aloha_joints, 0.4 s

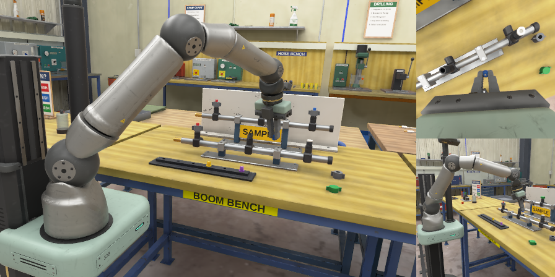R joints -23 37 43 80 -24 57 -2, 431 503 129, 10 26 -96, 93 -36 0, 11. Torso joints 425. Base. Camera 559 -529 372, -32 91 -25, 94 34 4
[-0.410, 0.638, 0.745, 1.391, -0.427, 0.993, -0.032, 0.10, 0.425, 0.000, 0.000, 0.000]

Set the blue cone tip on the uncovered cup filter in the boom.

[-0.552, 0.830, 0.635, 0.952, -0.471, 1.173, 0.037, 0.07, 0.425, 0.000, 0.000, 0.000]
